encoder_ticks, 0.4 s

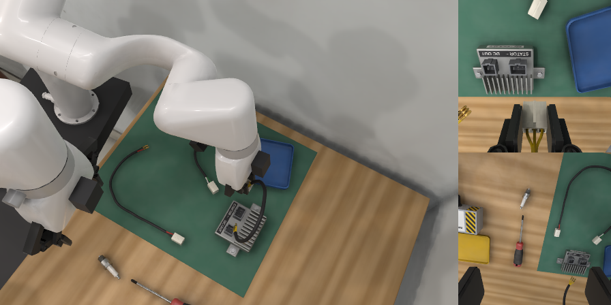R joints 38 -1 4 81 0 101 -138, 390 -34 342, 0 0 -100, 0 100 0, 89. L joints -96 -29 99 102 32 63 166, 602 174 157, 20 -3 -98, 16 99 1, 22. Camera 628 -147 934, -9 43 -90, 94 33 7
2481,2032,2091,2967,2049,3193,476,89,952,1721,3179,3210,2413,2769,3935,22

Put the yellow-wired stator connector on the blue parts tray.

2481,2032,2091,2967,2049,3194,475,89,598,1612,3324,2923,2419,3108,3854,0
